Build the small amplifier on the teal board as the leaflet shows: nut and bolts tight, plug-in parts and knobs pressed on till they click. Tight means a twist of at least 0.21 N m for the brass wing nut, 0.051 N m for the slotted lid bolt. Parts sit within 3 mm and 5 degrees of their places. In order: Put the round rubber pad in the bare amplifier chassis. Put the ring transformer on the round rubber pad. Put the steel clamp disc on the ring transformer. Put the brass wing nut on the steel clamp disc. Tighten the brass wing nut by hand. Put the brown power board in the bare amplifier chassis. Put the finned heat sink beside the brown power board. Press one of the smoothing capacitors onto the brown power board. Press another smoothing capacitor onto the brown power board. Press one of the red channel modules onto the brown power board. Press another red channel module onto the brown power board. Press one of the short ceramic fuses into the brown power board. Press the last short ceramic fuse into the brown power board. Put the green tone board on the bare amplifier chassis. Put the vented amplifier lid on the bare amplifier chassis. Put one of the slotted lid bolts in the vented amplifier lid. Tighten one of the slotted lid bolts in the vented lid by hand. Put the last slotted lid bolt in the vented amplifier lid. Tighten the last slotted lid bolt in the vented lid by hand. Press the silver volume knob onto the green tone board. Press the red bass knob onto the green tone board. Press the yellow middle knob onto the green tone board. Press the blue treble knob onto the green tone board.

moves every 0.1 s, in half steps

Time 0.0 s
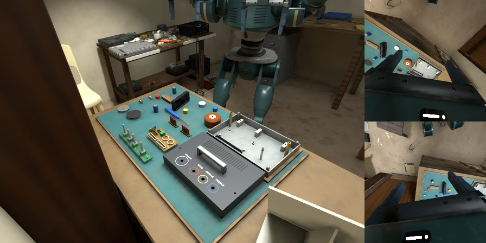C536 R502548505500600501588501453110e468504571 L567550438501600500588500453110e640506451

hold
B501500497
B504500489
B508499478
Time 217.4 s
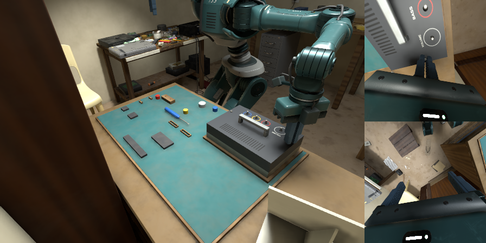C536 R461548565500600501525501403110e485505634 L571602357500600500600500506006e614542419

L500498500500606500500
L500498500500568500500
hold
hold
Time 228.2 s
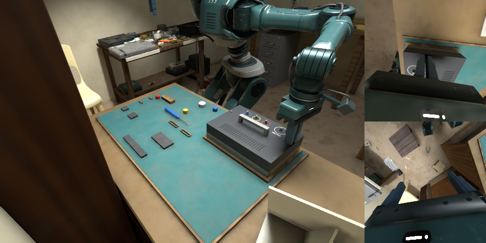C536 R461548565500600501525501403110e485505634 L571602357500600500411500455006e614541419

L500500500500616498500
L500500500498614500500e502502502
L500500500498614500500
L500500500500614500500e502506502
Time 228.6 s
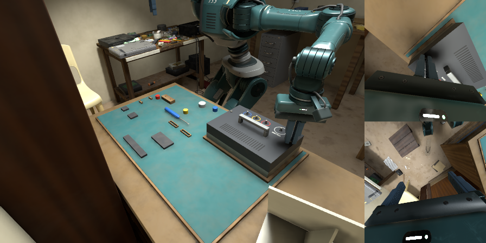C536 R461548565500600501525501403110e485505634 L571602357500600500407500536006e614541419

L500500500500616498500
L500500500500616498500e500502500
L500500500500616500500
L500500500500614500500e502502502
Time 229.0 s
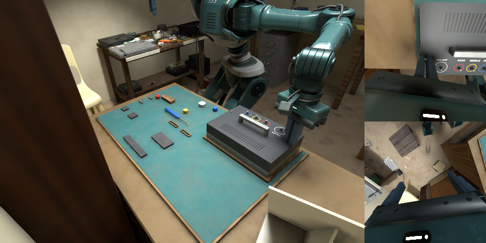C536 R461548565500600501525501403110e485505634 L571602357500600500455500589006e614542418

L500500500498614500500
L500500500498616500500e500506498
L500500500500614498500
L500500500500614498500
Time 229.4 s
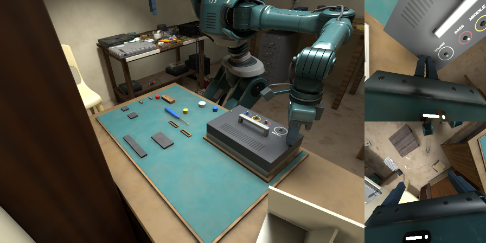C536 R461548565500600501525501403110e485505634 L571602357500600500546500589006e614542419

L500498500500612500500e500504498
L500498500500616500500
L500498500500616500500
L500498500498616498500e500502498
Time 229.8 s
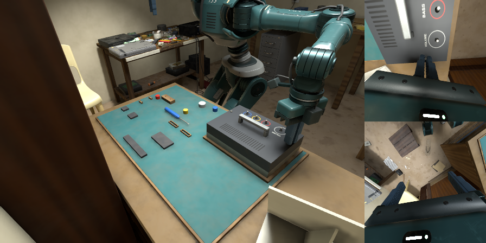C536 R461548565500600501525501403110e485505634 L571602357500600500596500527006e614542419

L500500500498616498500
L500500500500608500500
L500500500500568500500
hold
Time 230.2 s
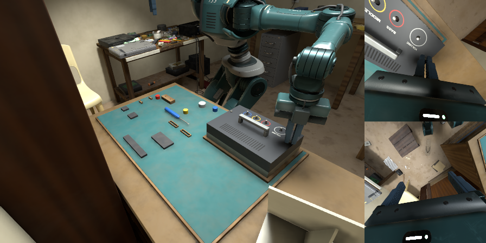C536 R461548565500600501525501403110e485505634 L571602357500600500592500460006e614542419

L500500500
hold
L500500500500500500510
L500500500500500500505
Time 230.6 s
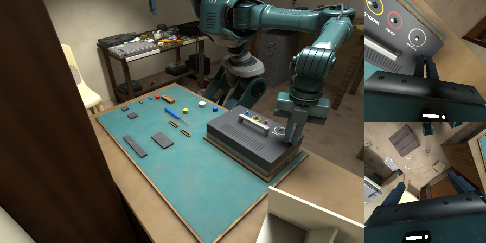C536 R461548565500600501525501403110e485505634 L571602357500600500590500456013e614542419

hold
hold
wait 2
L500472500500486500500e500504500
L500446502500474500500
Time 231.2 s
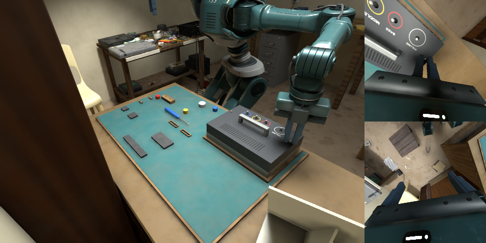C536 R461548565500600501525501403110e485505634 L571600357500600500591500459011e614542419

L494430512500472500500
L483434525500474500531
L469460545502472500500
L456488563502466500500e512506510
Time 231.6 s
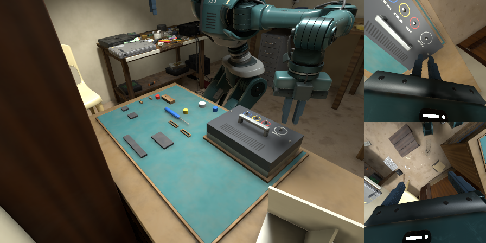C536 R461548565500600501525501403110e485505634 L568588362500600500598500479019e616539420

L448506572500452500500
L448512574500440502500
L448514576502434502500
L448512574502432502500
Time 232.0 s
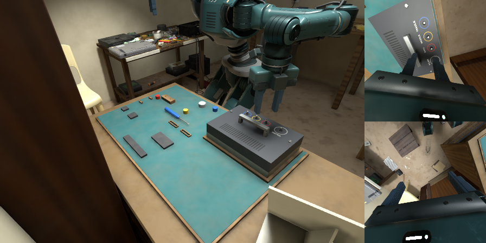C536 R461548565500600501525501403110e485504634 L557589378500600499598500518042e618540422

L448512574502432500500e496500496
L448512574502432500500e490506490
L448512574502432502500
L448510572502432502500
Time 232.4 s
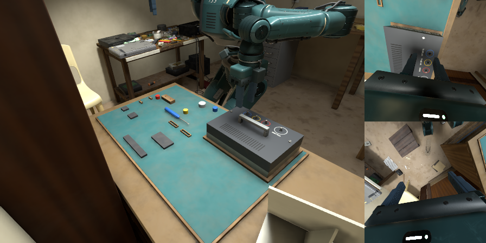C536 R461548565500600501525501403110e485505634 L546592394500600500578500562042e616540420

L448512572502432502500
L448512572502434500500e473504473
L448512574502432500500
L448512574500432502500
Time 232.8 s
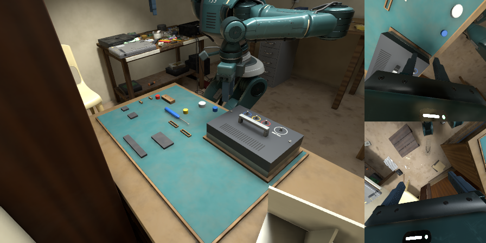C536 R461548565500600501525501403110e485505634 L535594409501600500540500592042e610540415

L448512574500432502500
L448512574502432502500
L448512572502432500500
L450514572502434500500
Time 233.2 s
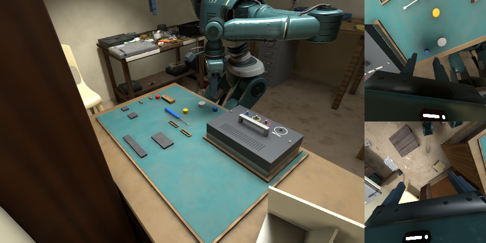C536 R461548565500600501525501403110e485505634 L524597425500600500492500600042e597540407

L458524561502446500500
L467536547502456502500
L481544525500474502500
L492550512500488500500
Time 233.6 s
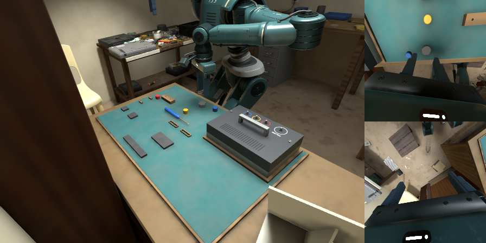C536 R460548565500600501525501403110e485505634 L518602435500600500462500593042e584542402

L498550504
L500546502
L500530500
hold
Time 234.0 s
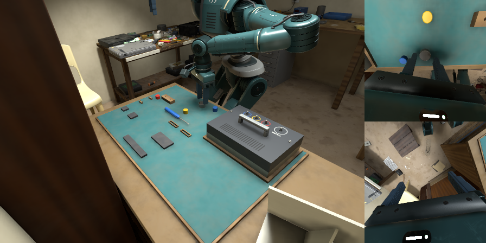C536 R461548565500600501525501403110e485505634 L517613435501600500460500592042e582543401

hold
hold
hold
L498508498
L498518496
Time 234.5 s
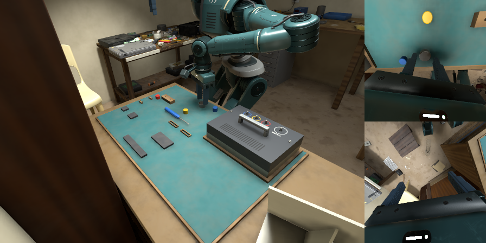C536 R461548565500600501525501403110e485505634 L517613435500600500460500592042e582543401

L498522496
L498518500
L500512500
L500504500
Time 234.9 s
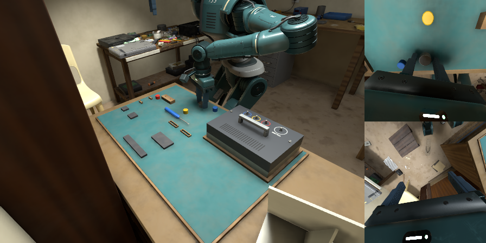C536 R461548565500600501525501403110e485505634 L517617435501600500460500592042e580543401

hold
L500498500500498502476
hold
L500500500500500500500
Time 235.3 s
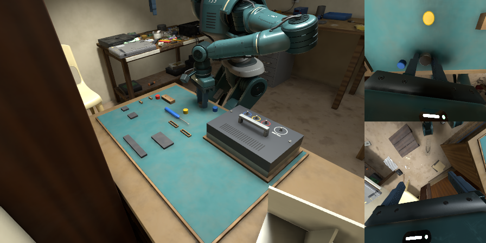C536 R461548565500600501525501403110e485505634 L517617435500600500459500591029e581543401

hold
hold
hold
L500472500
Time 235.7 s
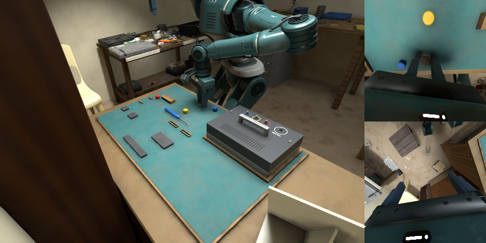C536 R461548565500600501525501403110e485505634 L517617435500600500460500591029e581543401

L502446496500496500500
L515436482500482500500
L529442467500464500500e555492520
L542456451500446500500e571494530
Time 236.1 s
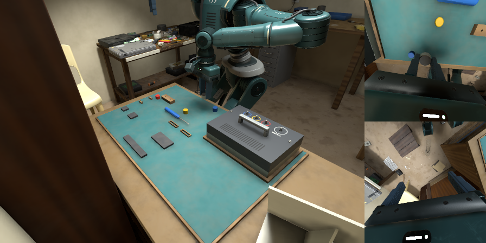C536 R461548565500600501525501403110e485505634 L521604430499600500444500583029e589541403

L548472443502436500500e575496536
L550480440502432498500
L552482438500430498500
L550484440500432500500
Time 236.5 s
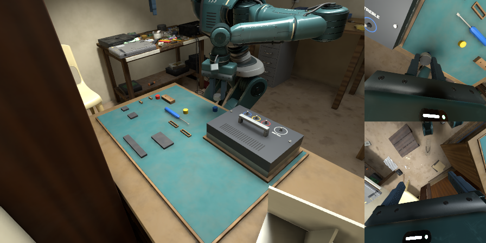C536 R461548565500600501525501403110e485505634 L531599417500600500411500545029e604539411

L550482440498432500500
L550482440500432500500
L550482438500432500500e535498533
L552482438500430498500e535500531
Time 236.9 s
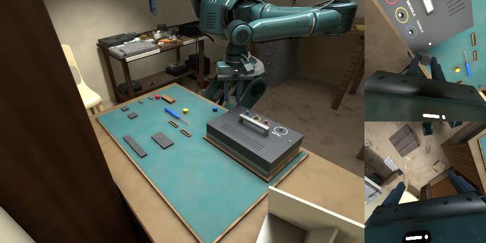C536 R461548565500600501525501403110e485505634 L540596406500600500400500503029e614538419

L552482438500432498500e529502527
L552482438500432500500e523498525
L550482440500432500500e519494521
L550482440500430500500e512496514
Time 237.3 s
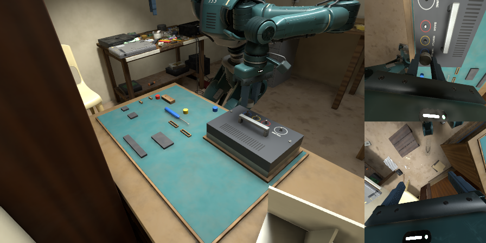C536 R461548565500600501525501403110e485505634 L551592393500600501411500454029e619538424

L552482438500430500500e510494512
L550482438500432500500e504494506
L550482440500432498500e504496504
L550486440498432498500
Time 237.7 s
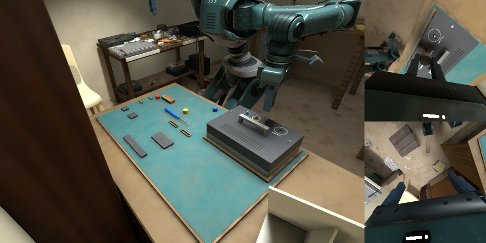C536 R461548565500600501525501403110e485505634 L563588378500600501450501413029e621537426

L548494441498434500500
L537514455500452500500
L523534473500470500500
L508546488500486500500
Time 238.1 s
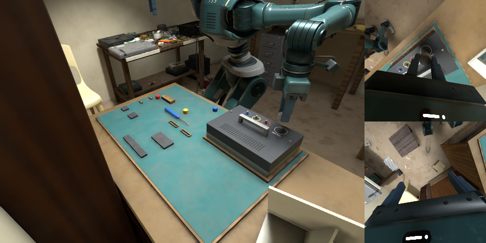C536 R461548565500600501525501403110e485505634 L570592370500600500480500402029e620536425

L502546496e500514498
L500530500
hold
hold
hold
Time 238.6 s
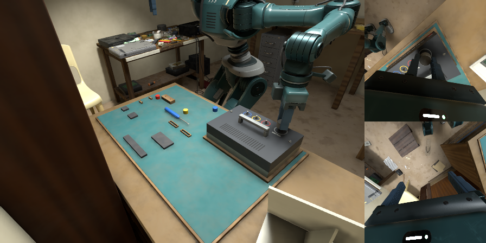C536 R461548565500600501525501403110e485505634 L570597370500600500481500402029e620538425

hold
L500506500
L500510500
L500512500
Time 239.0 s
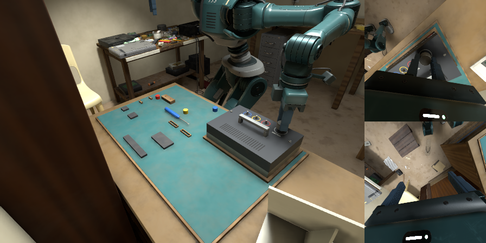C536 R461548565500600501525501403110e485505634 L570598370500600500481500402029e620538425

L500510500
L500510500
L500508500
L500506500
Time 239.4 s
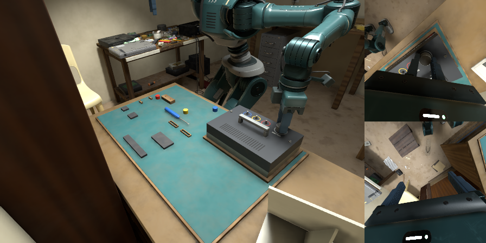C536 R461548565500600501525501403110e485505634 L570600370500600500481500402029e620538425

L500506500
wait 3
L500508500
L500512500
L500516500500500500500
L500518500
L500518500
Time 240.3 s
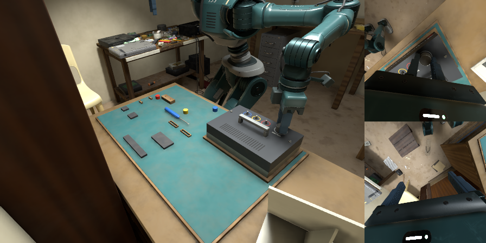C536 R461548566500600501525500403110e485505634 L570601370500600500481500402029e620538425

hold
hold
L500510500
L500504500500500500510
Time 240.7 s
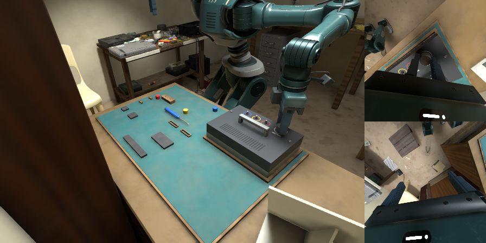C536 R461548565500600501525501403110e485505634 L570601370500600500481500402029e620538425

L500502500500500500506
hold
hold
hold
hold
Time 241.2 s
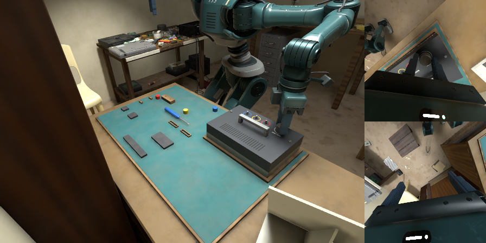C536 R461548565500600501525501403110e485505634 L570601370500600500481500402035e620538425

L500472500
L496446504500504500500e502492504
L475440521500516500497e500498500
L451452542500532500500
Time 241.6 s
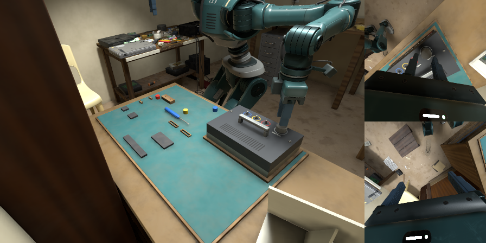C536 R461548565500600501525501403110e485505634 L568592372500600500476500403032e621537426

L424476562500548498500
L410504575502556498500
L399514581502562500500e469506467
L399516581500564500500e461510461
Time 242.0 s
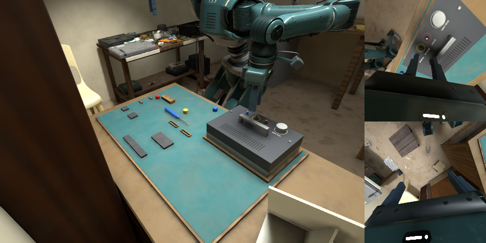C536 R460548565500600501525501403110e485505634 L550591386500600500441500419032e616536421

L401516581500564500500e451512454
L401514581500562500500e442508450
L399514583502562502500e426512446
L401516583502562500500
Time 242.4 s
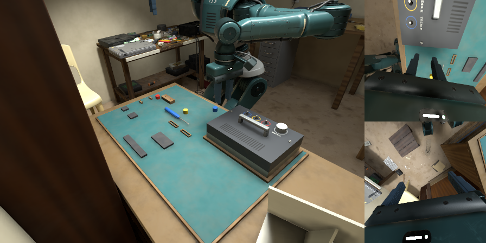C536 R461548565500600501525501403110e485505634 L529594404500600500411500454032e604539411

L401514581500562500500
L401516581500562500500
L401514581502562502500
L399514581502562502500
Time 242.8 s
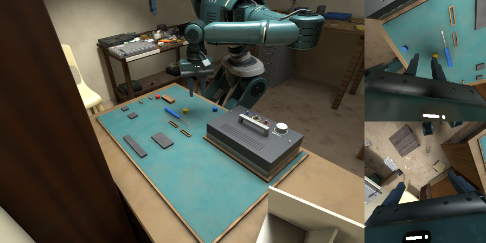C536 R461548565500600501525501403110e485505634 L508597421501600500400501499032e580542401

L402514579500562502500
L401516581500562500500
L401514581500562500500
L401514581500562502500e367516520
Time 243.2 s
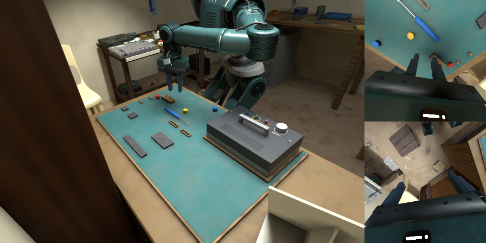C536 R461548565500600501525501403110e485505634 L490600436501600500407501538032e551547399

L404516579500560502500
L412518571500554502500
L434526554500542502500
L459536535500528502500
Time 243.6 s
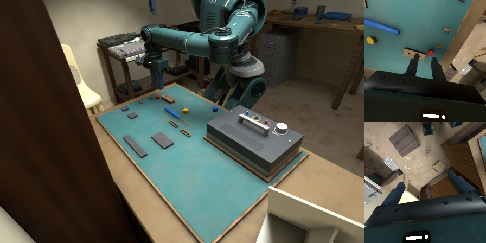C536 R460548565500600501525501403110e485505634 L470604453500600500433501574032e528550406

L482544515
L494546504
L498530498502500500500
hold
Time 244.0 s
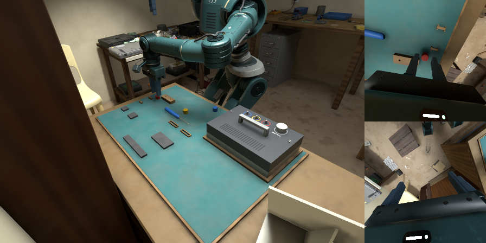C536 R461548565500600501525501403110e485505634 L467613455500600500437500578032e526554408

L500500500500500500500
hold
hold
hold
L500510498
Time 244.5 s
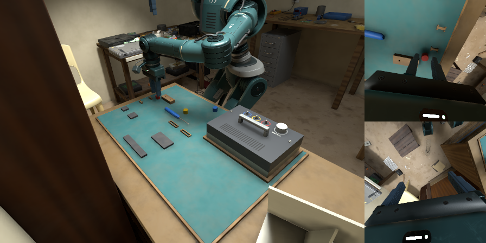C536 R461548565500600501525501403110e485505634 L467613455500600500437500578032e526554408

L498520498
L498526498
L498522500
L500512500
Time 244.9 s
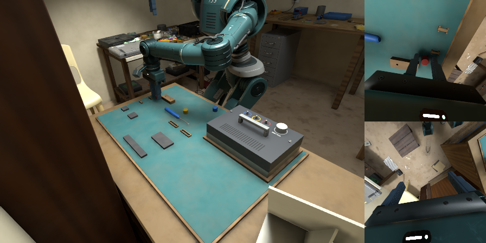C536 R461548565500600501525501403110e485505634 L467617455500600500437500578032e526556409

hold
L500500500
L500500500500500500477
hold
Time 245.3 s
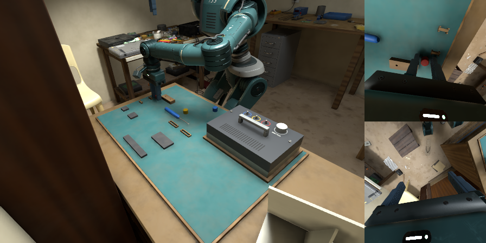C536 R461548565500600501525501403110e485505634 L467618455500600500437500578025e526556409

hold
hold
hold
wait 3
L500470500
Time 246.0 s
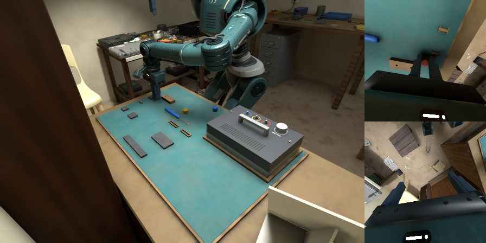C536 R461548565500600501525501403110e485505634 L467618455500600500438500578019e526556409

L504442496500498500500
L527430481500484500500
L551438462500466500500
L578456438500448500500
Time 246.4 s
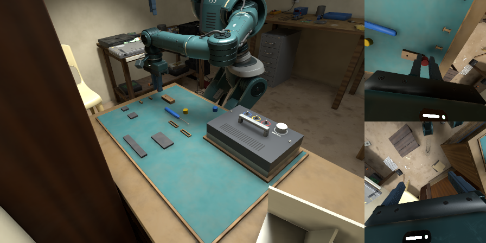C536 R460548565500600501525501403110e485505634 L472605451500600500429500570019e532551405

L594472425500436500500
L604482421500432498500
L602484421502432498500
L605484419502430498500
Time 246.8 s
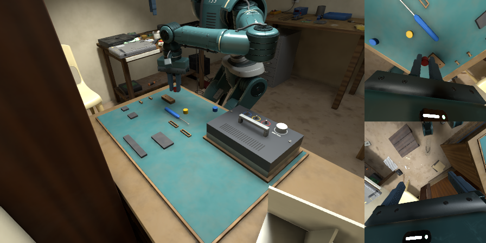C536 R461548565500600501525501403110e485505634 L490600437499600500407499536019e559547398

L605484419500428498500
L604484421500430498500
L602482421500432498500e631476536
L602482421500432500500e621486548
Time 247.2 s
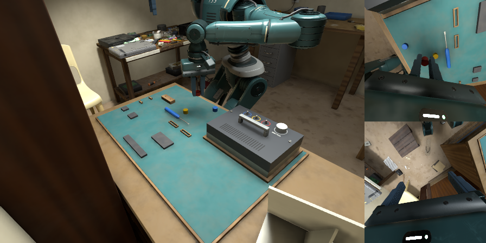C536 R460548565500600501525500403110e485505634 L512597420500600500401500484019e588540403

L602482421500430500500e608490555
L603484419500430498500e598484559
L603484419500432498500e584484561
L602482421500432498500e570488558
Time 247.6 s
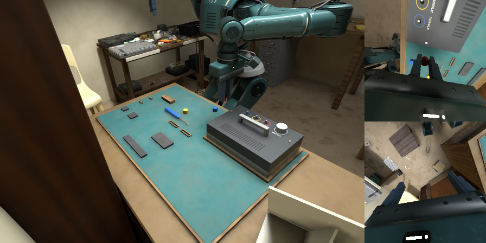C536 R461548565500600501525501403110e485505634 L536592401500600500426500433019e610538415

L603480419500432500500e558494554
L600484423500434500500e547494547
L594490427500436498500e531494535
L574506444498450498500
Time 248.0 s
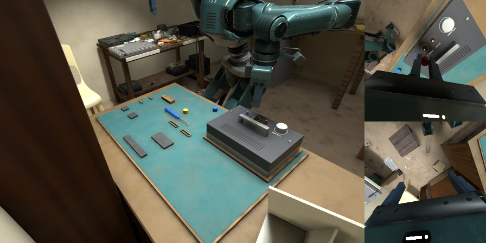C536 R461548565500600501525501403110e485505634 L557589385500600501466501406019e620536425

L547524461498468500500
L521540481498486500500
L506546494
L500532500
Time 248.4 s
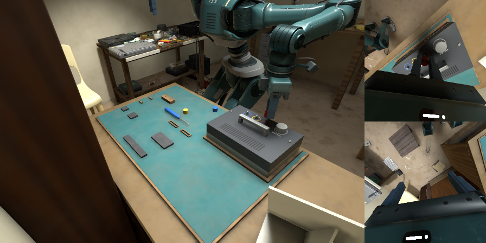C536 R461548565500600501525501403110e485505634 L564596379500600500480500402019e622536427

L498512500500500500500
hold
L500498500
hold
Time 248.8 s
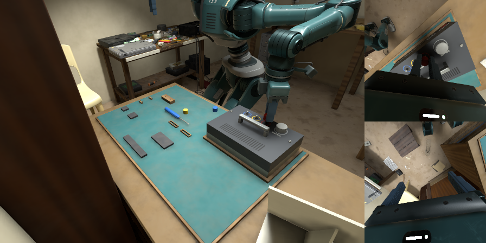C536 R461548565500600501525501403110e485505634 L563598379500600500481500402019e622536427

hold
hold
L500506500
L500510500
L500512500
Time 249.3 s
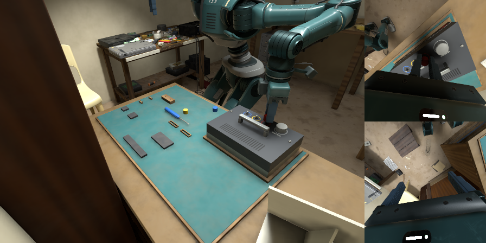C536 R461548565500600501525501403110e485505634 L563599379500600500480500402019e622536427

L500510500
L500510500
L500508500e502508500
L500506500
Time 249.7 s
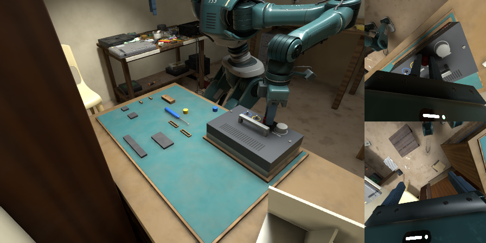C536 R460548565500600501525501403110e485505634 L564601379500600500480500402019e622537427

L498504500
hold
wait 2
L500508500
L500512500
